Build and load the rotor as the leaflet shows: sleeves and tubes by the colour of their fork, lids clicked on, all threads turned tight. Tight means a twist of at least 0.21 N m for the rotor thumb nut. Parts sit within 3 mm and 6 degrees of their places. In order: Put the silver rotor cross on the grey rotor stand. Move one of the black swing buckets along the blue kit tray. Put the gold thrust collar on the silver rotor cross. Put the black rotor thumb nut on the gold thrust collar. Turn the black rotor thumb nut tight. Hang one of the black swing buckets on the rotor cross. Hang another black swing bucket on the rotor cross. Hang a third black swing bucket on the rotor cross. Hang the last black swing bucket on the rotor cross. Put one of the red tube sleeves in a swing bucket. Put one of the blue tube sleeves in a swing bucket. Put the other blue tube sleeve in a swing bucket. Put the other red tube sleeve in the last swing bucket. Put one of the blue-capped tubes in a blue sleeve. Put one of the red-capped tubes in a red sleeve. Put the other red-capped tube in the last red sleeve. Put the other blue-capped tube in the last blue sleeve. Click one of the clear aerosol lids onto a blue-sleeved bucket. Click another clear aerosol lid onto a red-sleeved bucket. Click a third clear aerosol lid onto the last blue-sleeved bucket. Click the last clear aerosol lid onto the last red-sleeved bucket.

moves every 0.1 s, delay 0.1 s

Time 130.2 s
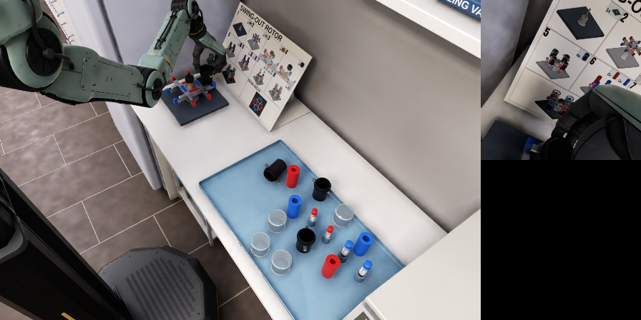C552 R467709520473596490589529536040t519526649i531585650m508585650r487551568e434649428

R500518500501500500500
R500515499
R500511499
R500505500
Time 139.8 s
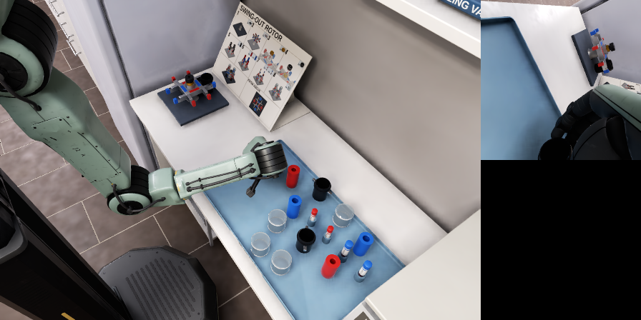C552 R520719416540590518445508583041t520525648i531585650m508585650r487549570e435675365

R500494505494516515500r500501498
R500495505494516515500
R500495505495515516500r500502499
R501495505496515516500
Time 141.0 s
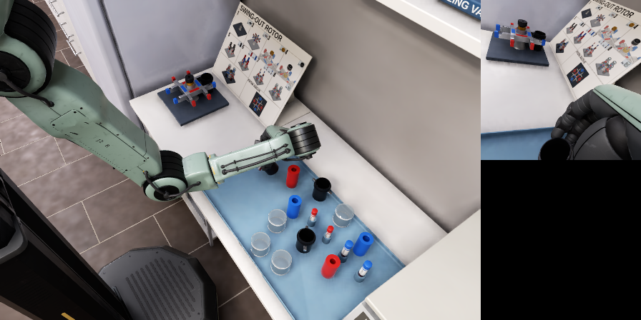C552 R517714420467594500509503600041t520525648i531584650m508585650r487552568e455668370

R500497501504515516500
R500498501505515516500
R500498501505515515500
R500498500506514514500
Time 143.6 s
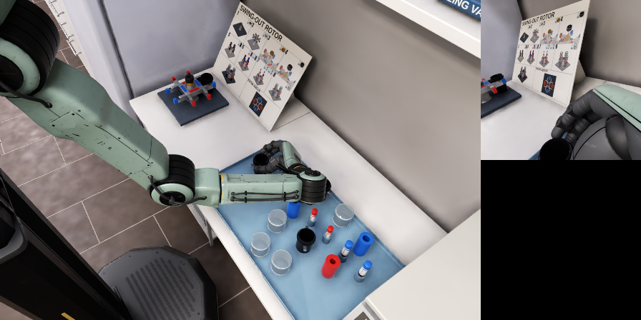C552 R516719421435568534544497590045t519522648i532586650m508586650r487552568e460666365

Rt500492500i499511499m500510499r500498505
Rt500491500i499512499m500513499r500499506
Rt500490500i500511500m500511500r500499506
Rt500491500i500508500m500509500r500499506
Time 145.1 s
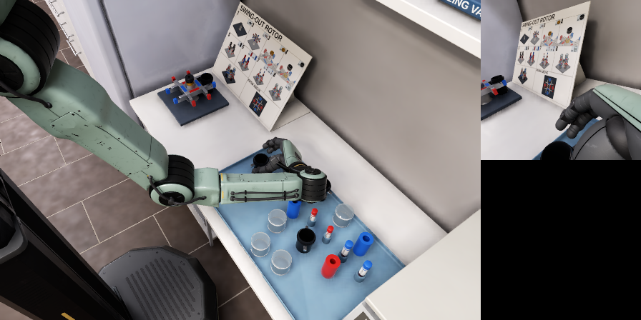C552 R516715421435568534543497590078t519507648i531605650m508605649r487549580e458667365

R498483501500489486500
R498488501501486482500
R497492501502485479500
R496494501504485478500
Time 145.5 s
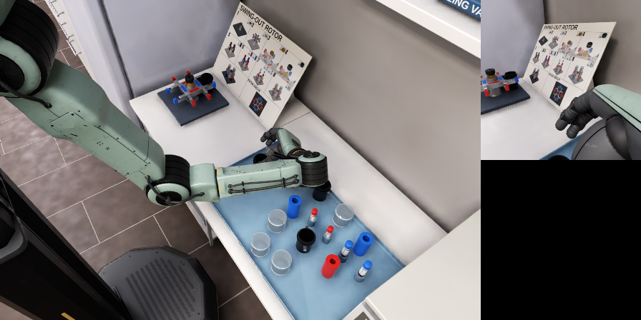C552 R516709421449582524525487596078t519507648i531605650m508605649r487549580e456668367

R496496500506485479500
R496497499507486479500
R496497499508487480500
R496498499509488482500
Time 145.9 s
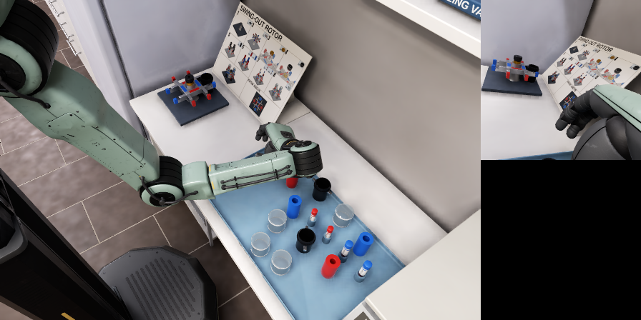C552 R515708421474593524497474597078t519507648i531605650m508605649r487549580e451670366

R498499499509490485500
R498500499508493488500
R499500499506496492500
hold
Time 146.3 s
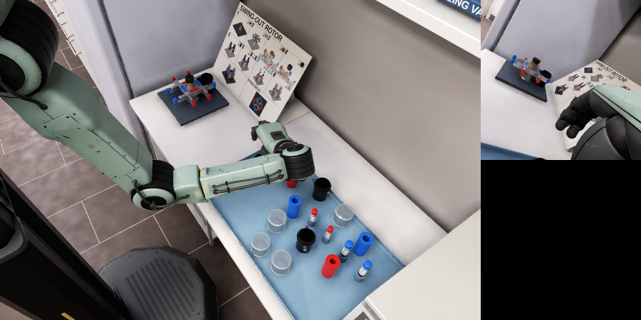C552 R515707421491594534477465591078t519507648i531605650m508605649r487549580e447671365

hold
R500510501500497501500t500503500i500498500m500499500
R501520501500495501500t500506500i500495500m500495500
R501522501t500503500i500498500m500499500
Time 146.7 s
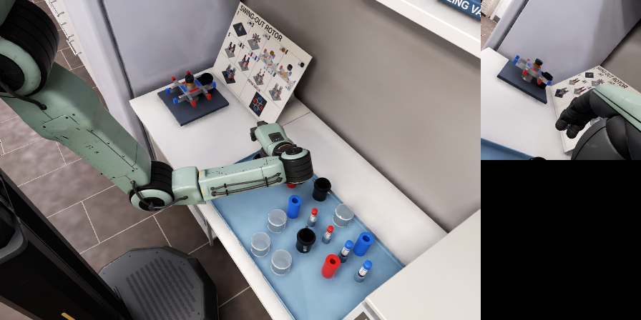C552 R515710421490593535473464589076t519509648i531603650m508604649r487549580e449671365

R501519500t500508500i500496500m500496500r500500498
R499516500t500501500i500498500m500498500r500499500
R499512500t500506500i500496500m500497500r500500499
R500507500t500498500i499500500m500499500r500500501
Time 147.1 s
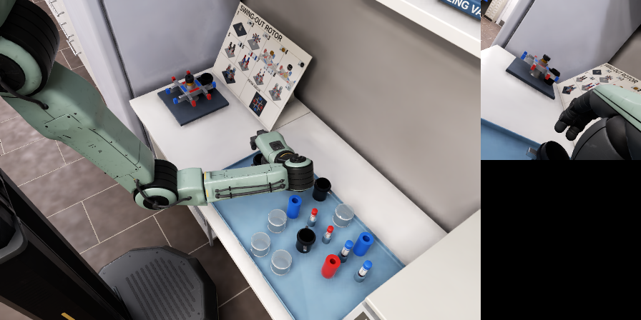C552 R515718421489593535472464589066t519514648i531599650m508600650r487548579e449671366

Ri500501500
hold
hold
Rt500502500i500498500m500499500
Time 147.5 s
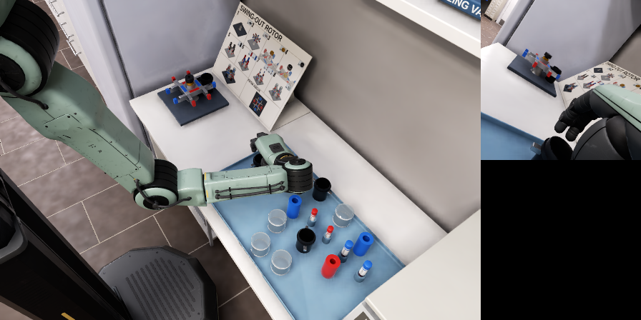C552 R515719421489593534472464589067t519513648i531599650m508599650r487548579e449671366

Rt500505500i500495500m500495500
Rt500505500i500495500
Rt500505500i500495500m501495500
Rt500504500i500495500m501495500
Rt500504500i500495500m500495500
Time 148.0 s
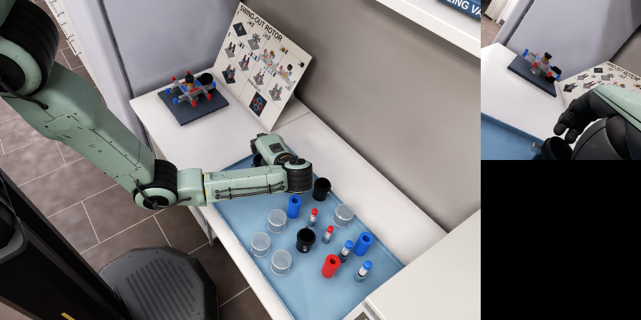C552 R515719421489593534472464589055t519519648i531593650m508593650r487548579e449671366

Rt500503500i500495500m500495500
Rt500503500i500495500m500495500
Rt500504500i500496500m500496500
Rt500504500i500495500m500495500
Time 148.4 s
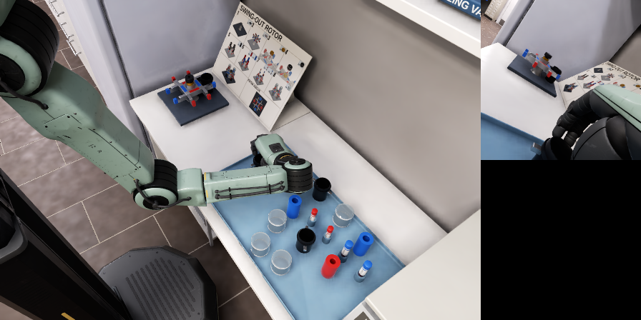C552 R515719421489593534472464589046t520522648i531587650m508588650r487548579e449671366

Rt500501500i500499500m500499500
Rt500505499i500498499m500498499r500500499
Rt501510498i499496499m500496498r500500496
Rt501512498i499495499m500494498
R499498501i499495499r500500496
R496488506t501512498i499493499m500493499r500500497
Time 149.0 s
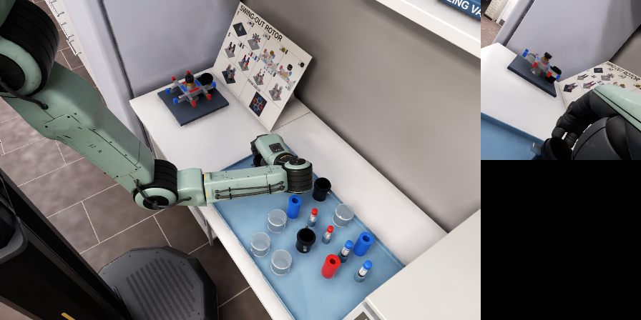C552 R515719421489593534473464589042t520525648i531585650m508586649r487548576e449671366

R491479513500499500500r500500497
R481477526r500501497
R473481538500499500500
R469485544500498501500r500501497
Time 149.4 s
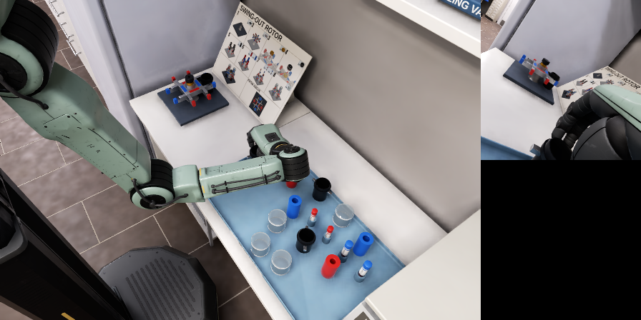C552 R509711430489593534472465589041t520525648i530584650m508585650r487549572e443672368

R468487545501498501500
R468488545501498500500t500513498r500501497
R468488545501498500500
R468488545
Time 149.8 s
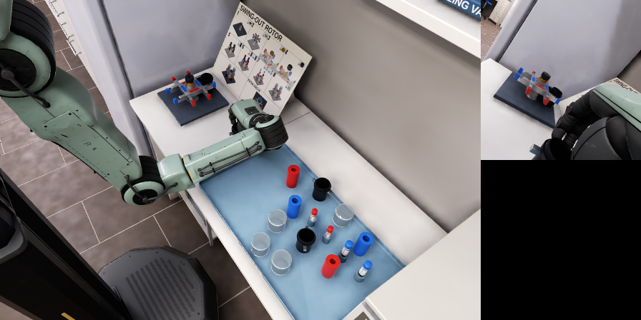C552 R494705450488594533469465588041t519525648i530584650m508585650r487550568e437674372

R468488545501498500500i500495499r500501499
R468489546
R468489546501498501500
R468489546
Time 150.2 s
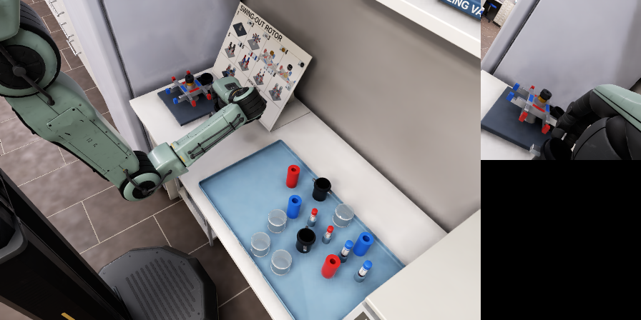C552 R479701470487594532466465588040t519525648i531584650m509585650r487551567e434674377

R469490545502499500500
R471492542502498500500
R474496538501498500500
R482504528
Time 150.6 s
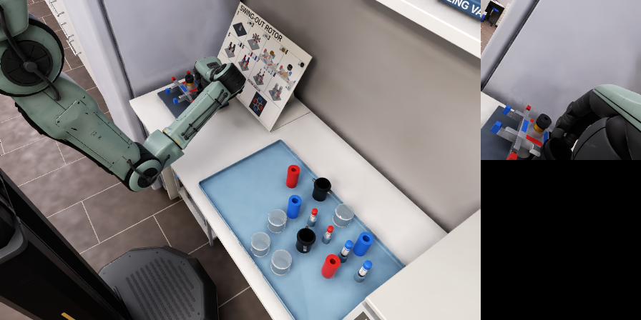C552 R466697489486594532464465586040t519525648i531584650m509585650r487551567e434672384

R489511516
R496508506
hold
hold
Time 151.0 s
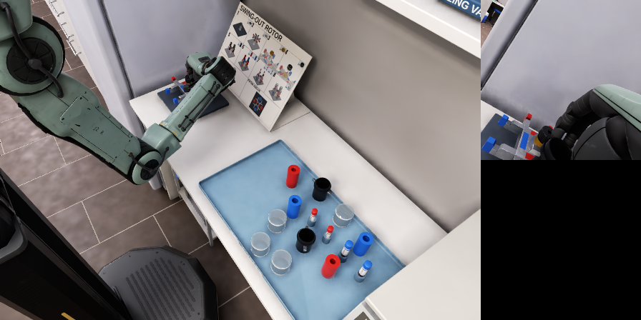C552 R461700495486593532463465586040t519525648i531584650m509585650r487551567e434672385

Rt502512498i499495499m499494498
R500500501
R500501502500502500500
R500503503499503500500
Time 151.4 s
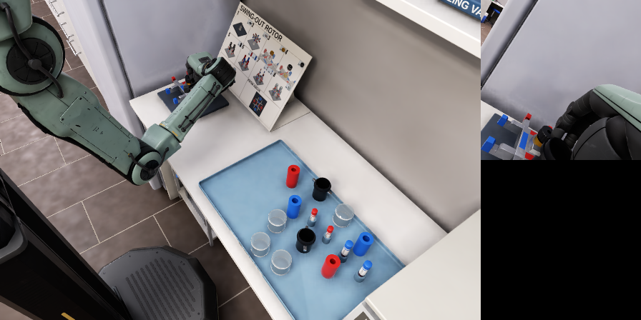C552 R461700495486593533464464586040t520525649i531584650m508585650r487551567e433672385

R500508502
R500513501
R500518500
R500521499
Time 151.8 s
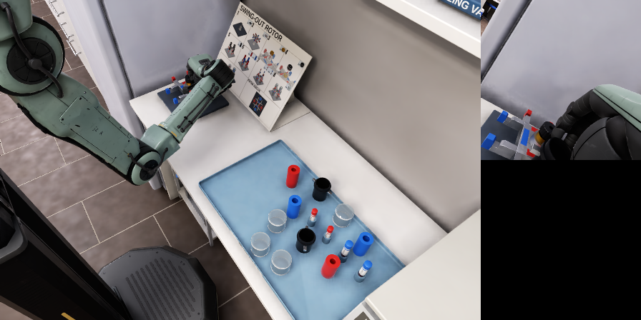C552 R461704496486594532466465587040t520525649i531584650m508585650r487551567e433672385

R500521499
R500519499
R500515500
R500511500
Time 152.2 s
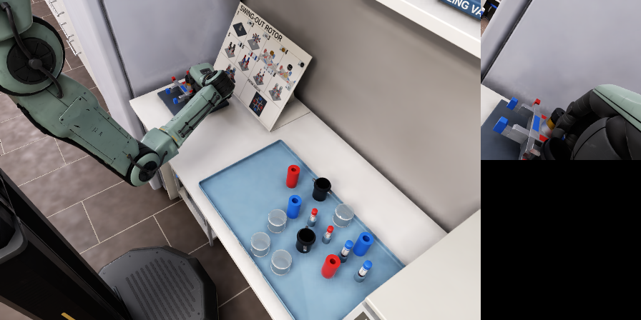C552 R461714496486594532466465587040t520525649i531584650m508584650r487551567e433672384

R500506500
hold
hold
R500500500
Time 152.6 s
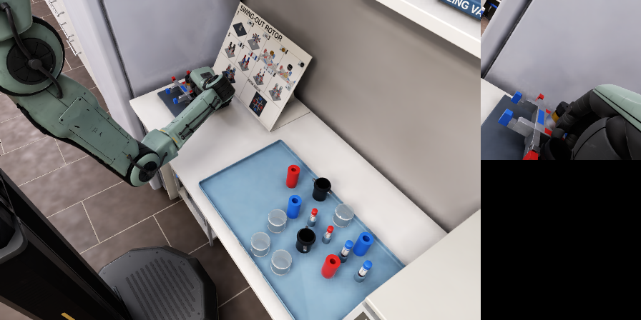C552 R461716496487594532466465587040t519525648i531584650m508584649r487551567e433672384

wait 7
Rt501512498m501496499
Rt500506499i499498499m500498499
Rt500499500i500501500m499500500
hold
Rm500501500
R500501500t500499500i500501500
Ri500502500m501502500
Rt500495500i500507500m500507500r500499501
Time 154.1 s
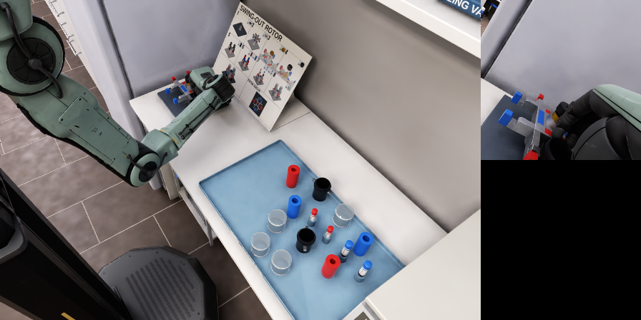C552 R461716496487594532466465587044t519522649i531586650m507586649r487551567e432672384

Rt501492500i500509500m500511500r500498506
Ri500509500m500509500r500499507
Rr500499507
Rt500499500r500499506
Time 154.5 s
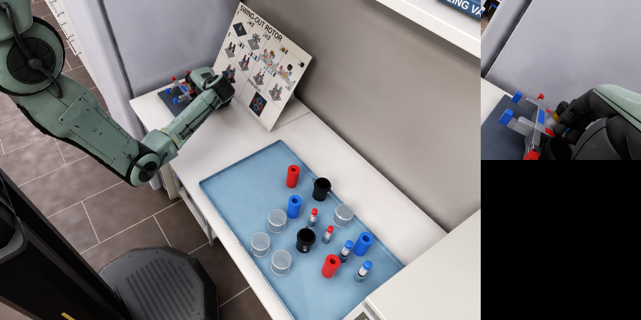C552 R461716496486594532466465587060t519516649i531595650m507596650r487550572e432672384

Rr500499505
hold
hold
R500499500
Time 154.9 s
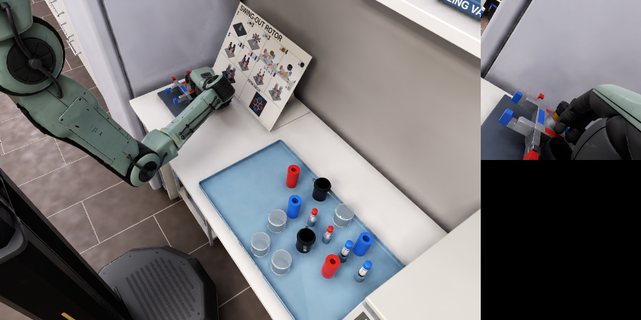C552 R461716496486594532466465587063t519515649i531597650m508597650r487549579e432672384

R500499499
Rm501500500
R501500499
R501493499
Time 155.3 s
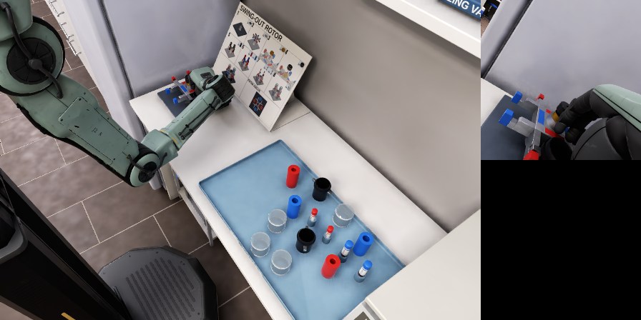C552 R461716495487594532466465587063t519515649i531597650m508597650r487549579e432673384

R500484499
R505475497500503500500
R512469492500506500500
R525476483500511500500
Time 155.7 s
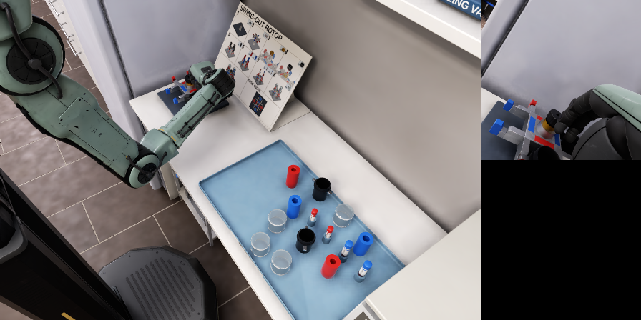C552 R464705494488594533470465589063t519515649i531597650m509597650r487549579e432673382

R538489473500518500500
R546498466500522500500
R546501464500524500500
R544503462499524500500
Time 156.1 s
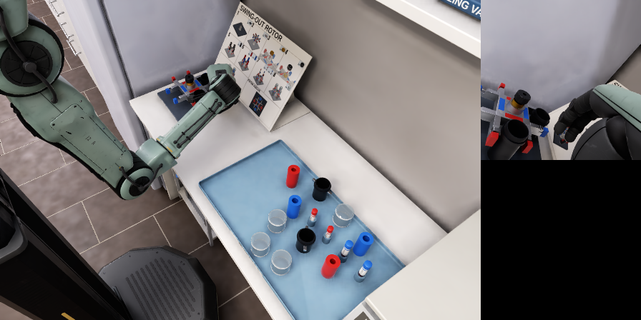C552 R483703480498594535499465594063t519515649i531597650m509597650r487549579e428675373

R543503460499524499500
R542503459500525499500
R540503457500525499500
R537503455499525499500
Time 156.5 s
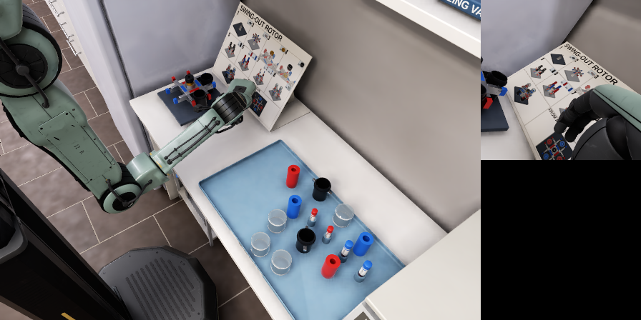C552 R503704462511594534533465587063t519515649i531597650m509597650r487549579e422676366

R536503454499526499500
R534503452499526499500
R531502451499525499500
R529502450499525499500
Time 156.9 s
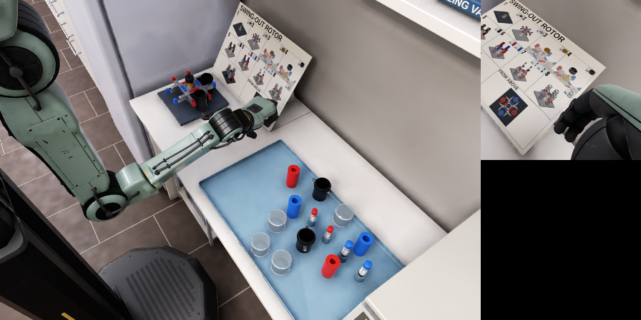C552 R518704441523594526564465569063t519515649i531597650m509597650r487549579e415676361

R527503448499525499500
R524503447499525499500
R522503446499525499500
R520502445499525500500
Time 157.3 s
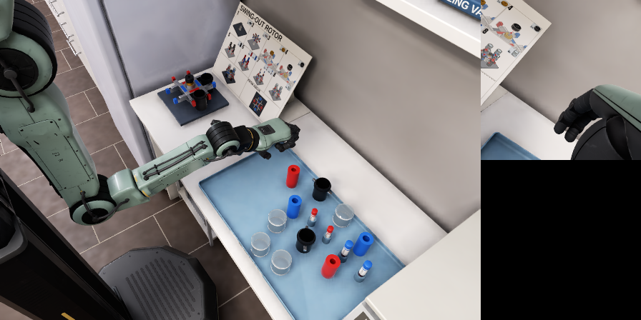C552 R530705417531594516584465540063t519515649i531597650m509597650r487549579e410676359

R518503444499525500500
R516503443498525499500
R513503443498524499500
R511502443499523500500
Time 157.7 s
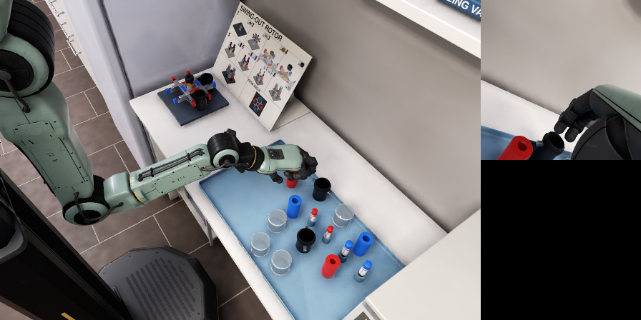C552 R537706391535594504593465507063t519515649i531597650m509597650r487549579e408676359

R510502442499523500500
R508502444498522500500
R506503447498521500500
R504502455498518500500
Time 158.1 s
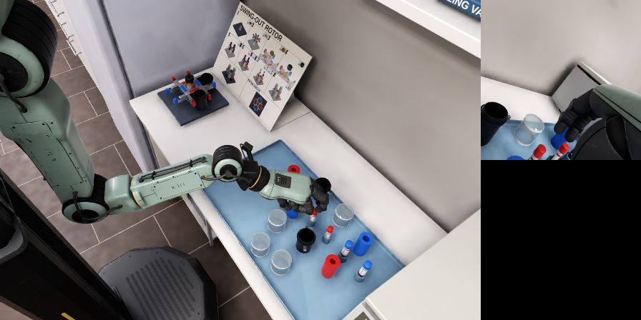C552 R541707366534594492591465476063t519515649i531597650m509597650r487549579e409676361

R502502466499513500500
R501502479499508500500
R500501492
hold
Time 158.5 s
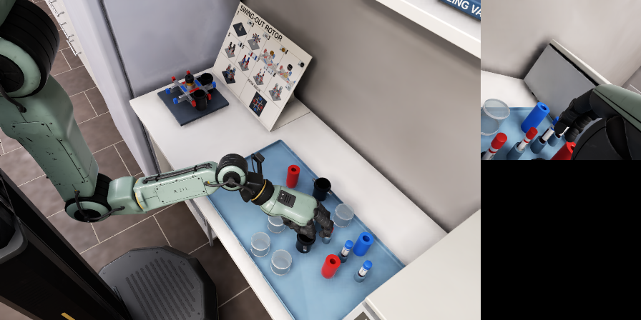C552 R542707356533594488587465465063t519515649i531597650m509597650r487549579e410676361

hold
hold
hold
R500514499499499500500t500498500i500502500m500502500
R501527499499498499500
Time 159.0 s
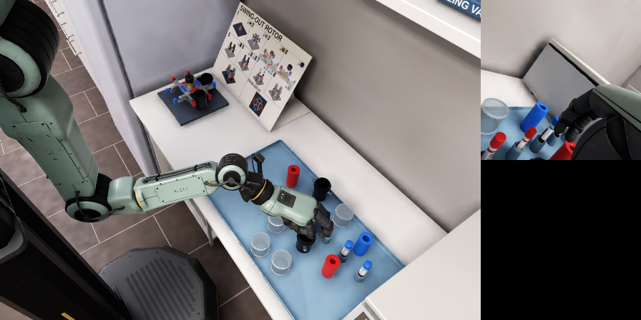C552 R542708356533593487587465465063t519515649i531597650m509597650r487549579e410676361

R500529499
R500523500
R500513500
R500504500
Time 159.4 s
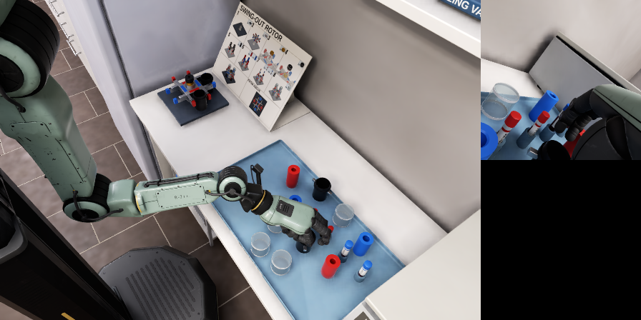C552 R542719356534593487587464467067t519513649i531599650m509599649r487549579e409676361

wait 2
Rt500504500i500496500m500497500
Rt500506500i500495500m500495500
Ri500495500
Rt500504500i500495500m500495500
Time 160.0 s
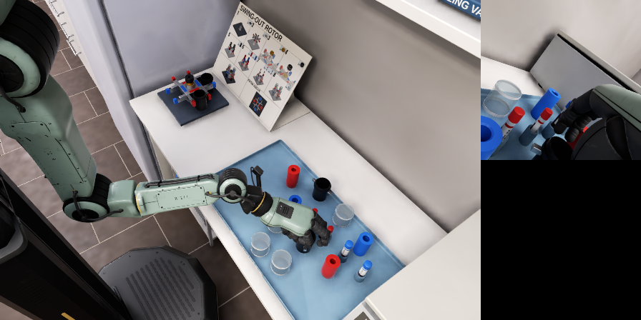C552 R542720356534593487587464467059t520517649i531595650m509595650r487549579e409676361

Rt500504500i500495500m500495500
Ri500495500m500495500
Rt500504500i500495500m500495500
Rt500504500i500495500m500495500
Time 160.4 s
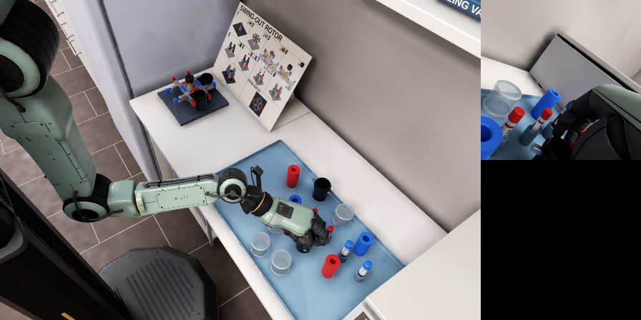C552 R542719356534593487587464467049t520521649i531590650m509590650r487549579e409676361

Rt500504500i500496500m500496500
Rt500499500i499500500m499500500
Rt500505500i499499500m500499500
Rt500510498i499497499m500496499r500500497
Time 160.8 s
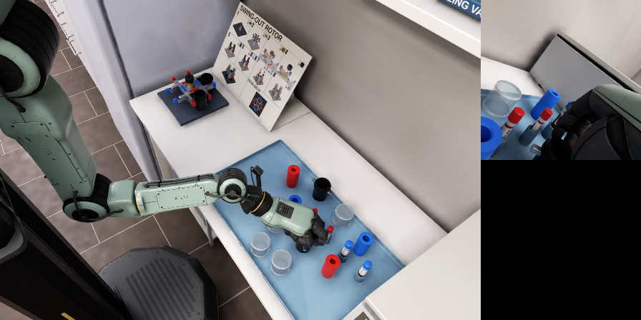C552 R542719356534593487587464467045t520523649i530586650m508587650r487549579e409676361

Rt501513498i500494499m500494498
Rr500500496
R499491501t501512498i500493499m500493498r500500497
R499476502i499493499r500500497
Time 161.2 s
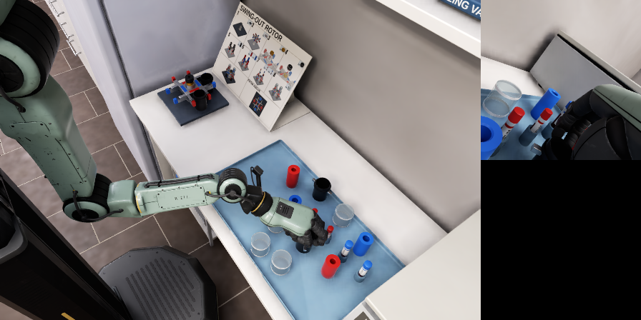C552 R542718356534593487587464467040t520525649i531585650m508585649r487549575e409676361

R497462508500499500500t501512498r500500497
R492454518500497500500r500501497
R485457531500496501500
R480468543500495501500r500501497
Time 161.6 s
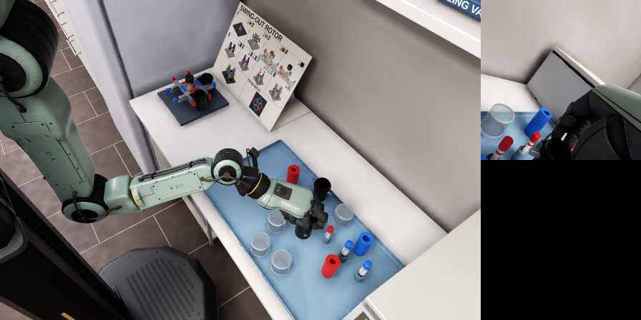C552 R538700364534593488588464470040t520525649i531584650m508585649r487550571e408676360

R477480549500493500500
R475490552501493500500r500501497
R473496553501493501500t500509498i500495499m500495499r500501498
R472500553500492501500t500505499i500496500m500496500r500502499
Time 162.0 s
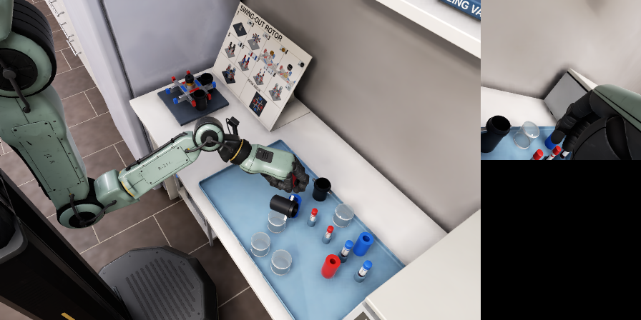C552 R527694386535593491591464479022t521537647i530578649m508579648r487551568e404676356

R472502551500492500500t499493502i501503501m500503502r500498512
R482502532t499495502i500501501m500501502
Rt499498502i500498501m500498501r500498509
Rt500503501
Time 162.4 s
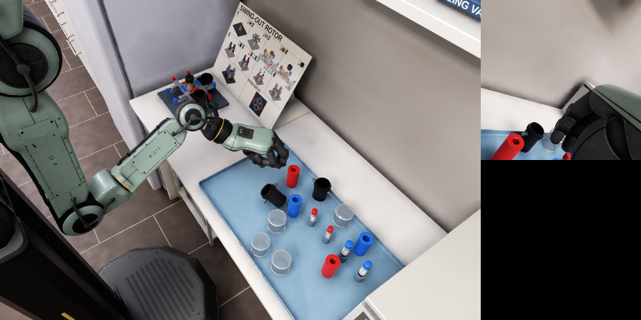C552 R519694400536593493592463485027t520533648i531579650m508580650r487549579e404675353

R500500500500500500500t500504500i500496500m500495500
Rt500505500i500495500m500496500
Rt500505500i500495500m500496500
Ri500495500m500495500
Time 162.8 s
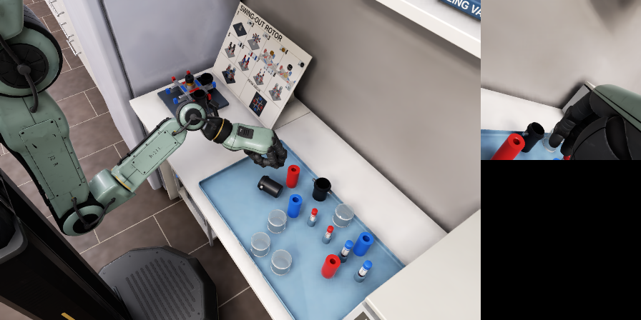C552 R519694400536593493592463485014t520539649i530572650m508573650r487548580e405675353

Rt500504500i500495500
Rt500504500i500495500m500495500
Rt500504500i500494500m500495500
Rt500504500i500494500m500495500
